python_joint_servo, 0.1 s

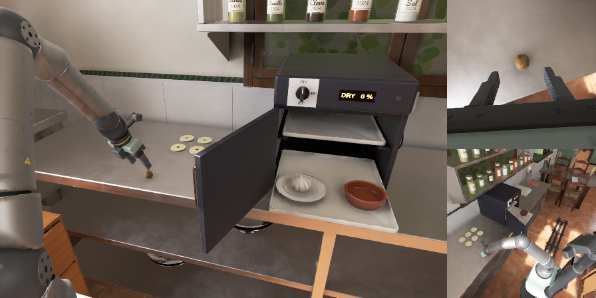R joints -32 34 -14 105 -18 22 51, 605 153 79, 41 -11 -91, -26 -97 0, 67. Torso joints 540. Base. Camera -129 -383 570, 85 26 -46, 29 -96 -2
arm.servo_j([-0.553, 0.595, -0.252, 1.839, -0.309, 0.382, 0.897])
arm.gripper.move(0.067)
torso.move(0.540)
base.move(0.000, 0.000, 0.000)

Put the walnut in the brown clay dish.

arm.servo_j([-0.547, 0.616, -0.251, 1.830, -0.308, 0.369, 0.896])
